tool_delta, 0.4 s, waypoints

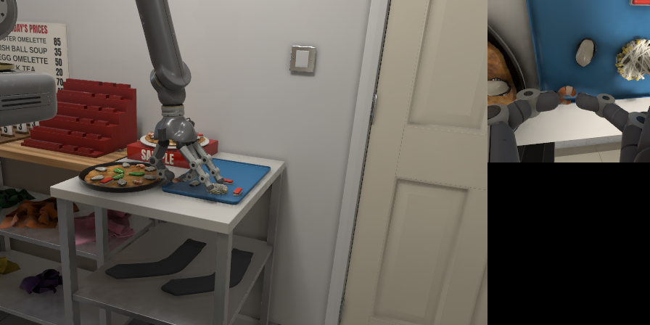R -160 346 997, 9 100 -3, 92 -9 -39, 20, tips 0 -24 158, 30 114 166, 0 19 160, -30 114 166. Base. Camera 379, 2 27 96, 100 -6 0

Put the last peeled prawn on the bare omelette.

R474366470500505445486t500502499i500500500m500498499r500500499 B500500500
